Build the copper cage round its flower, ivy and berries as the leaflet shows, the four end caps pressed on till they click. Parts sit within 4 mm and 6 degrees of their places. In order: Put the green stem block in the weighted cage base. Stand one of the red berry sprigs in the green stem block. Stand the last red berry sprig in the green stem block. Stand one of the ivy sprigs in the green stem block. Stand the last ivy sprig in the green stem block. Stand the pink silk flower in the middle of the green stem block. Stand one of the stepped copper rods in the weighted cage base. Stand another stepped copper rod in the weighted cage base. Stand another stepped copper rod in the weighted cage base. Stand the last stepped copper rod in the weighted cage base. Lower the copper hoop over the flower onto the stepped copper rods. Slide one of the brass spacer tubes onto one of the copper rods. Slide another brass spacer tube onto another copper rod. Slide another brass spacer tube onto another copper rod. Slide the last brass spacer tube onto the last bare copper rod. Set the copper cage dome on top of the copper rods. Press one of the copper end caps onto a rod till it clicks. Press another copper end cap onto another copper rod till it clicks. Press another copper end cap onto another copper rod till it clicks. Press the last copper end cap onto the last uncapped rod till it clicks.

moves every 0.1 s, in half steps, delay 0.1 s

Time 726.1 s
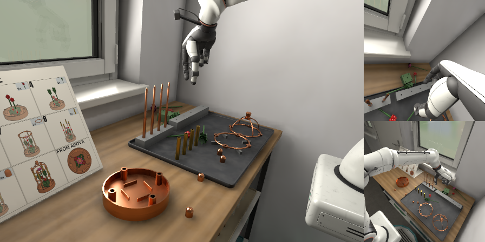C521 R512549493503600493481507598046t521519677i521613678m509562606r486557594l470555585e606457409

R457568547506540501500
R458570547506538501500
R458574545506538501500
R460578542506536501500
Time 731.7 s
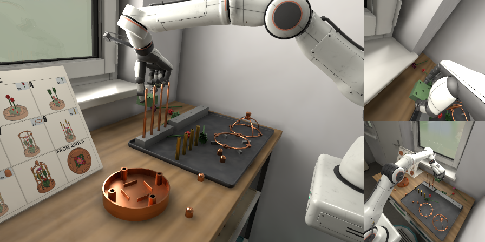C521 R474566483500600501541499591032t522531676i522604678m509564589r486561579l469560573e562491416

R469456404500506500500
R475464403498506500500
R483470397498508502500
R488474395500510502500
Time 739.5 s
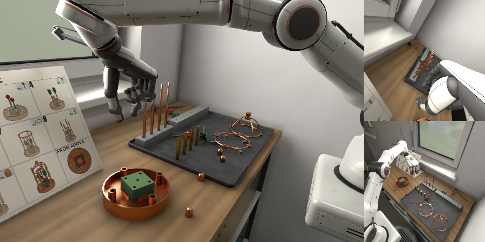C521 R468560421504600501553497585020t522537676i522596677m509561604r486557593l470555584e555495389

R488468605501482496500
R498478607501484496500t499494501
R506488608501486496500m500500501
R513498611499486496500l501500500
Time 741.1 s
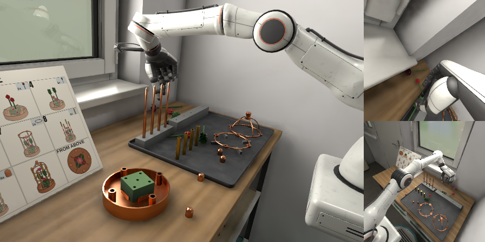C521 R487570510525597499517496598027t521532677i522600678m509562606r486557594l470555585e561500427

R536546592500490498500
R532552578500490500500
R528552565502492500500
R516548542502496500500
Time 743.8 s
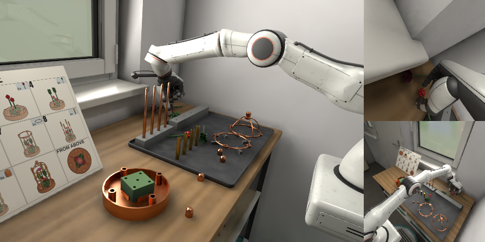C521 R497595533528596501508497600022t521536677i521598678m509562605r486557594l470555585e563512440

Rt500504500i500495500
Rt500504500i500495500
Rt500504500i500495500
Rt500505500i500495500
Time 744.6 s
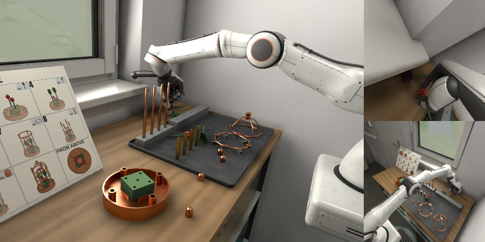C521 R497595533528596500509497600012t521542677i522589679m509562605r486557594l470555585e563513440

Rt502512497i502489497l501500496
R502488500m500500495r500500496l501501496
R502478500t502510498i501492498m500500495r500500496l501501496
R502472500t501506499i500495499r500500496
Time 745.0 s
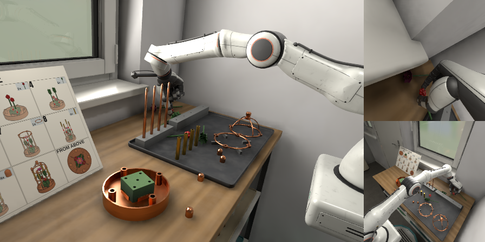C521 R497594533528596500509497600010t521543676i522588678m509562600r486557589l470556580e563512440

R502474500t501505499i500496499m500500496r500501496l500501497
R502482500m500500496r500501496l500501497
Rm500501497r499501497
R502498498r499502498
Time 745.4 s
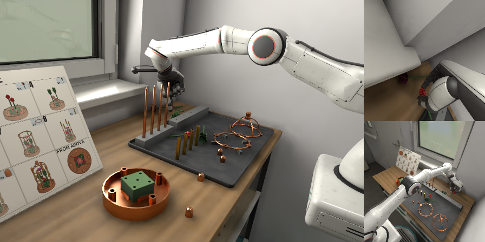C521 R497590533528596500509497600011t521543677i522588678m509562595r486558584l470558576e564511440

hold
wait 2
R494480485505500503500
R485460468509500507500
R476436447514500510500i501494499
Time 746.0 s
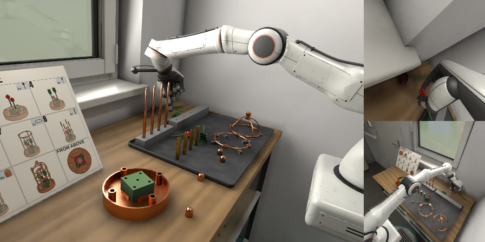C521 R497589532527596501509496599011t521543677i522588678m509563594r486559583l470558575e564509439

R470426434516500512500i501495499
R467418426518498513500i501494498
R469420426518498513500t501507499i500493498m500500499
R470422424518500513500t501508498i500492498m500501498r500501498l500501498
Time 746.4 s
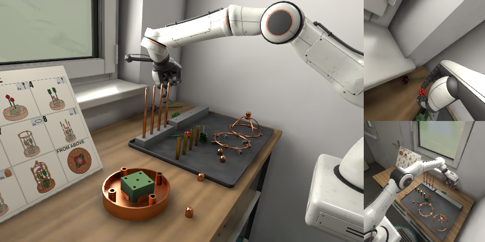C521 R489574520518597513509485598011t521543677i522588678m509563594r486559583l470558575e567493428

R472424423516500514500t502510498i501492498m500501497r500501497
R472426423517498516500t502511497i502490497m500501497r500501497l500501498
R474424423517498516500t502511497i502489497
R476426419517498516500m500500498
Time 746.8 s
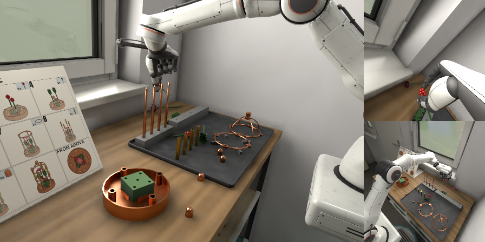C521 R482558504507596528511472595011t521543677i522588678m509564591r486560581l469559573e571480416

R478428418517496516500r499501499
R481432414517496518500l500500499
R485436413517496518500
R492444408517496518500
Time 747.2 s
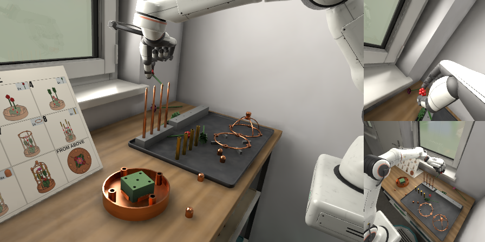C521 R475542487493591541513460591011t521543676i522588678m510564589r485561580l469559573e577472405

R499454401515496518500
R507468396515494520500
R512480391515494522500
R516496390515494522500
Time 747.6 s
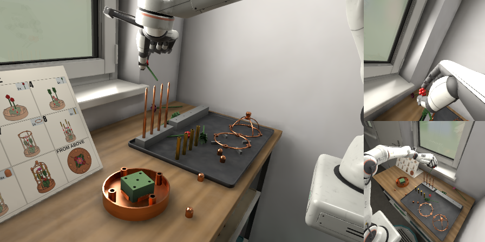C521 R473532466479583551515451586011t521543676i522588678m510564589r485561579l468559572e584465395

R518508390515492522500
R520520392515492522500
R522526391516490524500
R523532395516490524500
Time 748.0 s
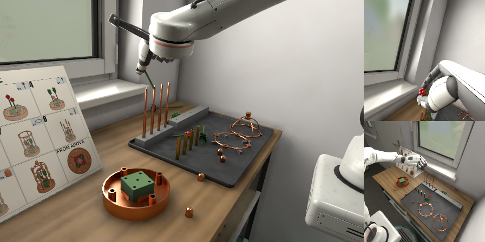C521 R475532442462571560520443580011t521543676i522588678m510564589r485561579l468559572e589462387

R521534398514488524500
R521536398512486525500
R523538397512486526500
R523540397512486526500
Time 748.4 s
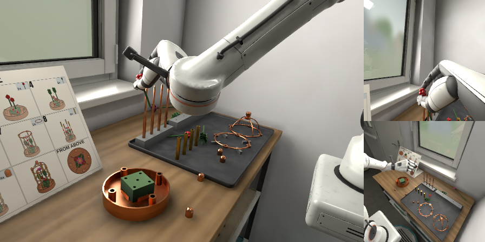C521 R477538419444555562523438575011t521543676i522588678m510564589r485561579l468559572e588464378

R521542400512484526500
R522544402512484526500
R522546404512482526500
R520552406510482527500
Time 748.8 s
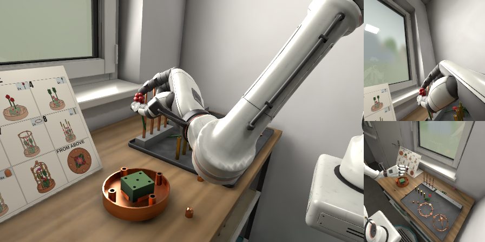C521 R480545397428536559528436572011t521543676i522588678m510564589r485561579l468559572e582471366

R519556410510482525500
R516560421509484521500
R515562437507486517500
R511558464504490512500
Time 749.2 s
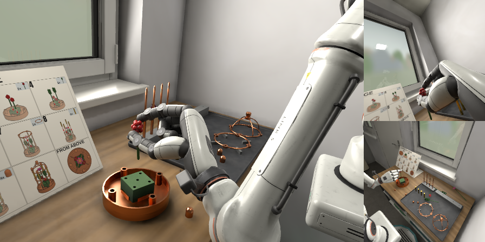C521 R483556376416517551530436571011t521543676i522588678m510564589r485561579l468559572e575483353

R506548485501494506500
R502528498
Rt501507498i500493498
Rt501506499i500494498
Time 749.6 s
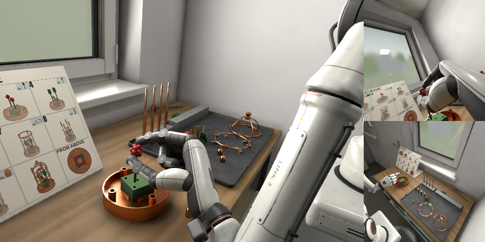C521 R484565370413511547531437571011t521543676i522588678m510564589r485561579l468559572e571493347

Rt501505499i500496499m500500502r500500501l501500501
Rm500499503r500499502l501499502
Rm500499503r500499503l502499503
Rm499499503
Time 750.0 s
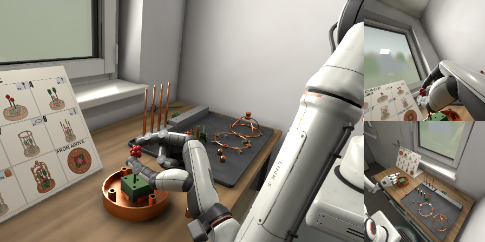C521 R484565370413511547530436571012t521543677i522588678m510563590r485561580l469559573e571493347

R501498504
hold
hold
hold
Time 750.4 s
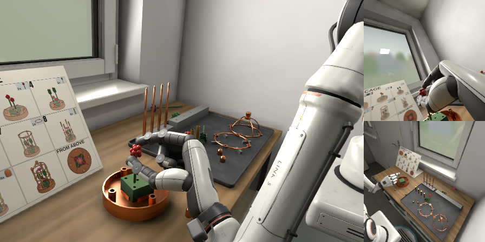C521 R484565371413511547530436571011t521543677i522588678m509562593r485560583l469558575e571492347

R504504499
R504508497
R502510500
R502508502
R502508502
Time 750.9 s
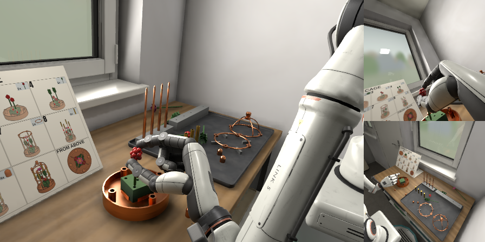C521 R484567370413511547530436571011t521543677i522588678m509562593r485560583l469558575e571494346

R502508500
hold
hold
R500498502
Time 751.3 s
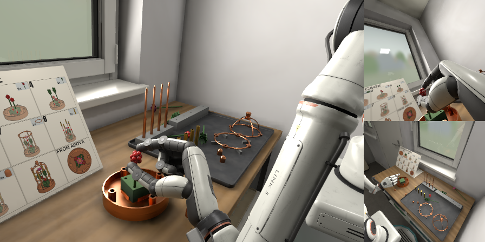C521 R484569370413511547530436571011t521543677i522588678m509562593r485560583l469558575e570495346

hold
R502502502
R502512502
R500522502
R500526502
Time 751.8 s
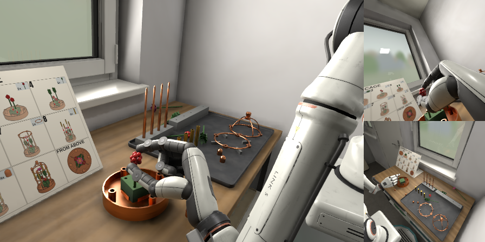C521 R484570370413511547530436571011t521543677i522588678m509562593r485560583l469558575e570496346

R502526502500500498500
R502520502
R502514502
hold
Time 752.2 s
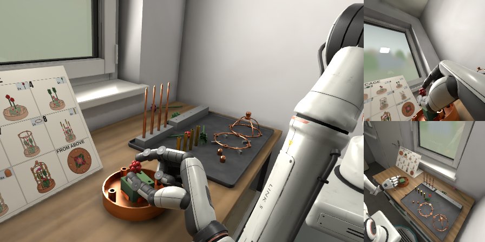C521 R484576371413512547530436571011t521543677i522588678m509562593r485560583l469558575e568500344

hold
hold
R502500500498500500500t500503499
Rt500501500i500498500
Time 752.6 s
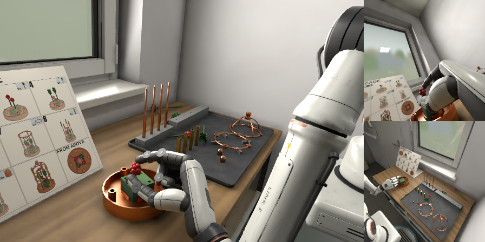C521 R484577371413512547530436571011t521543677i522589678m509562593r485560583l469558575e567501344

R504498499t500499500i500501500l500500501
Rt500498500i500501500l500500501
R504498499t500498500i500502500l501500500
R506498499t500497500i499502500l501500500
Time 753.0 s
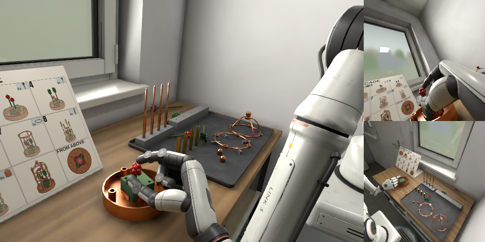C521 R484577370413512547530437572013t521542677i522590679m509562593r485560583l469558576e568501344

R519496493t500495500i499506500m500499502r500499502l501499501
R532494487t500492500i499509499m500498505r500497504l501498504
R537492490498502498500m500497506r500497505l501497504
R537490503495506495500i500504500m500498505r500497505l501498504
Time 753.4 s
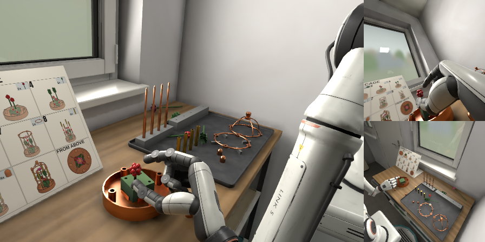C521 R489576368413513547530437572023t521535677i521598678m509561597r486558586l469556578e570500342

R532486525490510489500m500500503r501498504l501500502
R528484548486514486500m500500503r500500503l501500503
R521484570481516481500m500501503r500500503
R516484582476520477500m500501503r500501502l500500502
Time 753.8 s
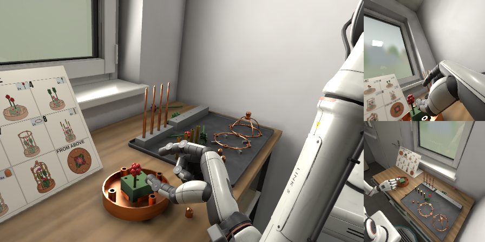C521 R496574375418524552530441575026t521533677i521601678m509559601r486556591l470555582e574491344

R512484593474520478500r500501502l500500502
R510484596474520478500m500501502l500501502
R509486600472520478500m500501502
R509488602473518480500m500501502
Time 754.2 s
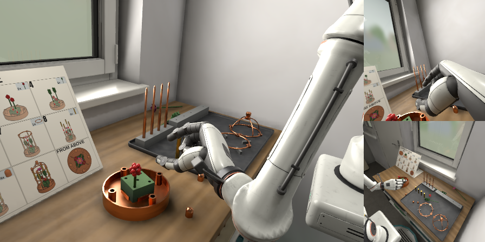C521 R499573395431546555532451581026t521533677i521601678m509560604r486557593l470555584e580476358

R510490604473518480500m500501501
R512490607471518480500
R512490609471516480500
R514492609471516480500
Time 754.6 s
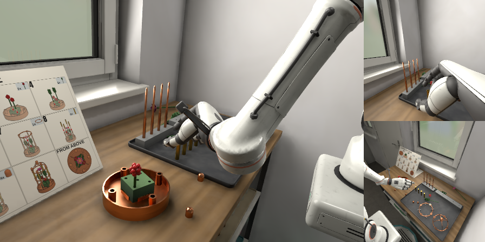C521 R502572417444566551536464586027t521533677i521601678m509561605r486557593l470556585e587465374

R517496611471516480500
R519500610471514482500
R523504610471514484500
R525508610471514484500
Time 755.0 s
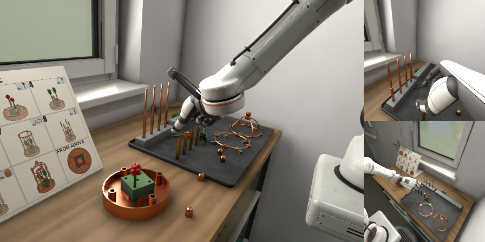C521 R507574440459582539541479589027t521533677i521601678m509561605r486557593l470556585e596459387

R529516609471514484500
R528524603473512484500
R526532591476510487500
R521536572482508491500
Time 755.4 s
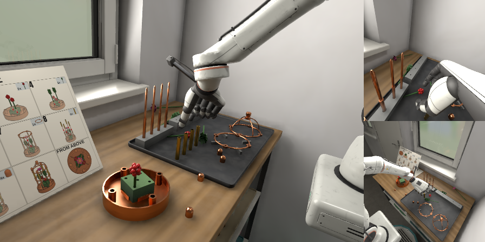C521 R514579462471593522548494588027t521533677i521601678m509561605r486557593l470556585e598458397

R515538546491506493500
R510534525495504497500
R505520509
hold
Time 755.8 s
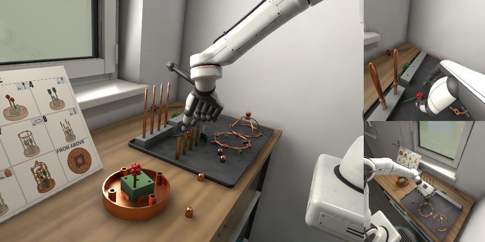C521 R517587470475596516551499586027t521533677i521601678m509561605r486557593l470556585e594461403

hold
hold
hold
R502516500
R502530500500498500500
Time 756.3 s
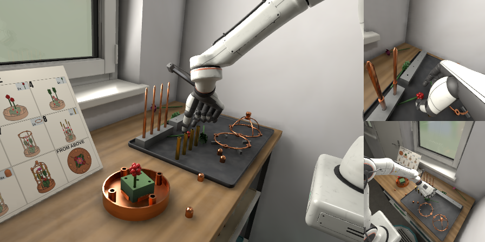C521 R517587470476596516551498586027t521533677i521601678m509561605r486557593l470556585e593461404

R502534500
R504526499
R504512499
R502502500
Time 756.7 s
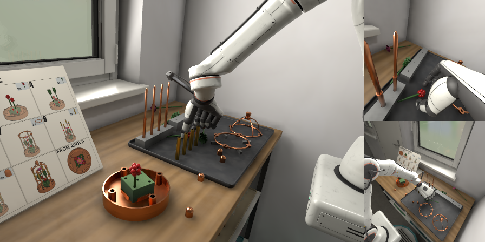C521 R517594470476596516550498586027t521533677i521601678m509561605r486557593l470556585e590463405

hold
hold
R500500500502500500500t500505500i500493500
hold
Ri500493499
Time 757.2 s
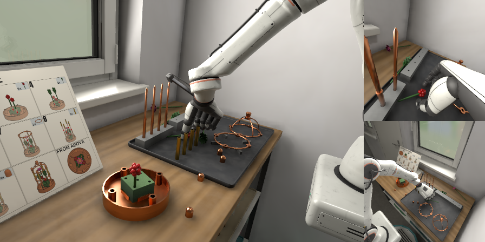C521 R517595470476596517550498586023t521535677i521597679m509561605r486557593l470556585e589463405

Rt500504500i500493499
Rt500504500i500494500
Rt500504500
Rt500504500i501495500
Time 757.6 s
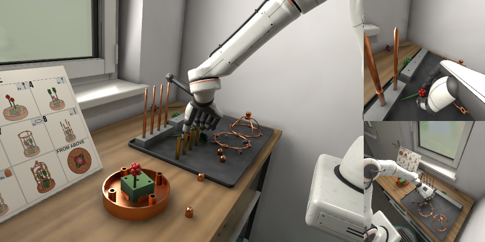C521 R517595470476596517550497586014t521540677i522590678m509561605r486557593l470556585e589464405

Rt500504500i501494500
Rt500501499i500497499
Rt500505498i500494498m500500498r500500498l501500498
R502500500t501510497i501490496m500499495r500500496l501500496
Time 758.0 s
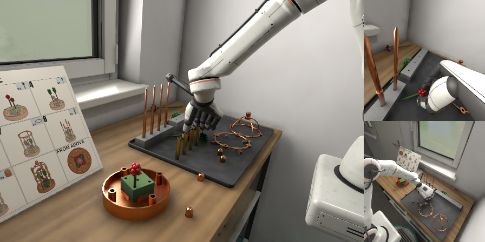C521 R517595470476596517550497586012t521541677i522587678m509562605r486557593l470556585e589464405

R502498500t501512497i502490497r500500496
R502488500m500500495r500500496l501501496
R502478500m500500495r500500496l501501496
R502472500r500501496
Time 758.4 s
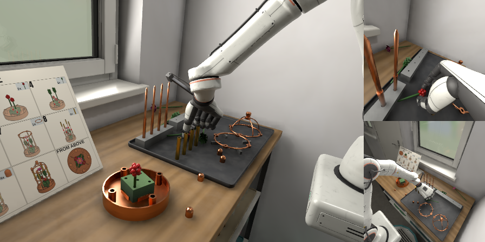C521 R517593470476596517550497586010t522542676i523586678m509561599r486557588l470556580e589463405

R502474500m500500496r500501496l500501497
R502484500m500500496r500501496l500501497
hold
Rm500500496r499501497l500501497
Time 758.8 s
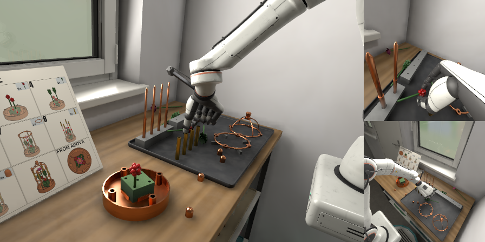C521 R517589470476596517550498586010t522542676i523586678m510561594r487558583l470558575e592462404

hold
R500496500m500501497r499502498l500501498
R497484490506494499500
R493472479514488496500m500502499r500502499l500501499
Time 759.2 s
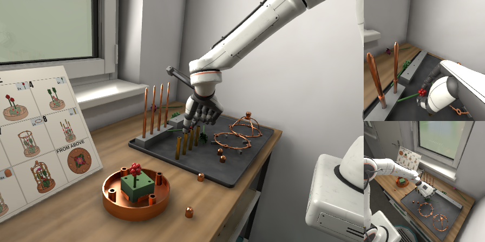C521 R516589470476596517550497587011t522542676i523586678m510562590r486559581l469559573e592462404

R488462461521484491500
R482460450525480488500
R477462439528478488500
R474470435529478490500
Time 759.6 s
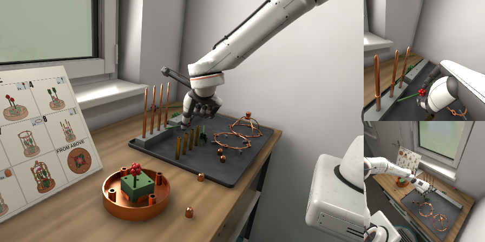C521 R513581461480594529537480591011t522542676i523586678m510564589r486560580l469560572e593460399

R473476431529478492500
R475480429531478491500
R475482427531476491500
R475484427531476491500
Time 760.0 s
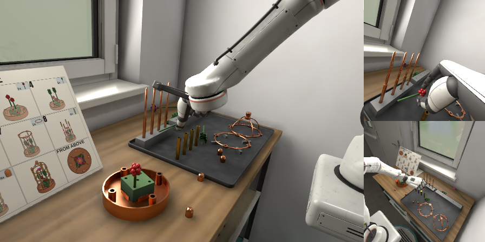C521 R507575447481587546520458588011t522542676i523586678m510564589r486560580l469560572e590462391

R477488427531478491500
R477490425529478492500
R479490426529476492500
R480490424531476491500
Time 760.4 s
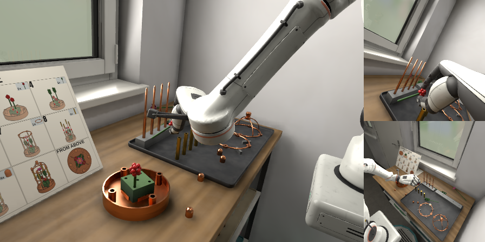C521 R501572432478576561502438578011t522542676i523586678m510564589r486560580l469560572e585465382

R483492426529476494500
R482494424529476494500
R483494426529476494500
R482496424531476493500
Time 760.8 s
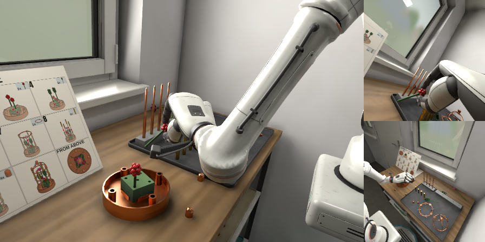C521 R496569416471563572485423562011t522542676i523586678m510564589r486560580l469560572e580470373

R485496427529478494500
R486496431527478494500
R490496445524480496500
R494498462516486498500
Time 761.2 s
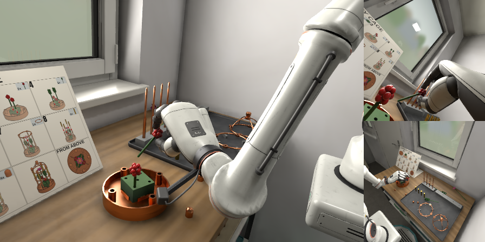C521 R491567401462549578472413541011t522542676i523586678m510564589r486560580l469560572e577476364

R497498480508492499500
Rt502511498r499501499
hold
hold
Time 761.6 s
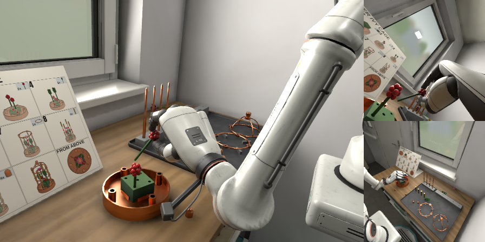C521 R490567397459545579469411534011t522542676i523586678m510564589r486561580l469560572e576478361

R499494496503500495500
R497490490508500487500
R492486485511500480500
R489482479515500476500
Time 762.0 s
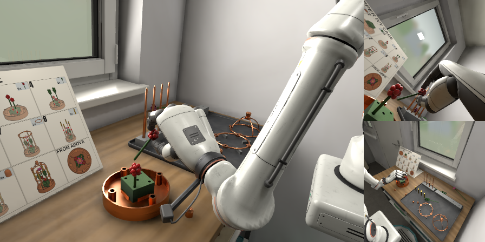C521 R489565396462545581463412531011t523542676i523586678m510564589r485561579l469560572e577477361

R488482475516500473500
R490482475516500473500
R489484477516500473500
R489486477516498471500
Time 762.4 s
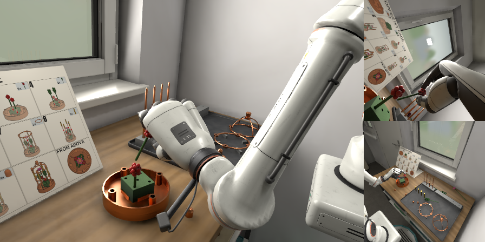C521 R487562391472542586446419521011t523542676i523586678m510564589r485561579l469560572e579476360

R489490477516498471500
R491494479516500473500
R489502479515500476500
R491510483513498478500
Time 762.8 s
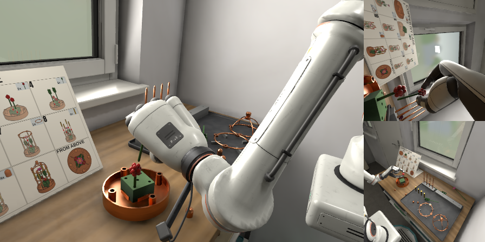C521 R484560386480536591429430512011t523543676i523586678m510564589r485561579l469560572e579476359

R495520491508498485500
R499528496503498493500
R502520498
R502506500500500500500
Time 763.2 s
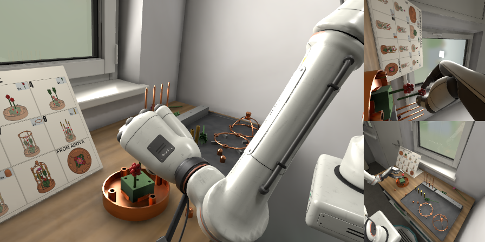C521 R483565384483533593423437508011t523543676i523586678m510564589r485561579l469560572e577479357

hold
hold
R502500502500500498500
R504504501499500496500
R504508501
